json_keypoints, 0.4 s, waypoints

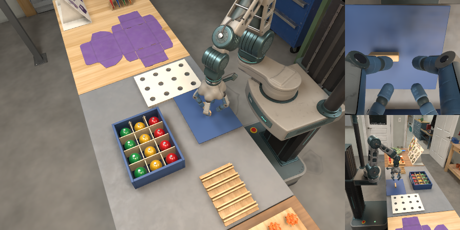R 357 -39 103, 1 0 -100, 65 76 1, 50, tips 0 -35 157, 35 0 158, 0 35 157, -35 0 157. Base. Camera 662 509 931, -14 -56 -82, -94 33 -7
{"arm": {"points": [356.7, -39.7, 223.4, 334.4, -66.1, 103.2, 380.4, -12.7, 103.6], "thumb": [0.0, -34.7, 157.2], "index": [35.0, 0.0, 157.8], "middle": [0.0, 34.8, 157.1], "ring": [-35.2, 0.0, 157.5]}, "base": [0.0, 0.0, 0.000]}

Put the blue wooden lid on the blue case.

{"arm": {"points": [350.8, -82.4, 223.4, 327.9, -109.0, 103.3, 374.6, -55.7, 103.5], "thumb": [0.0, -34.8, 157.6], "index": [34.2, 0.0, 156.8], "middle": [0.0, 35.1, 157.1], "ring": [-34.1, 0.0, 157.5]}}
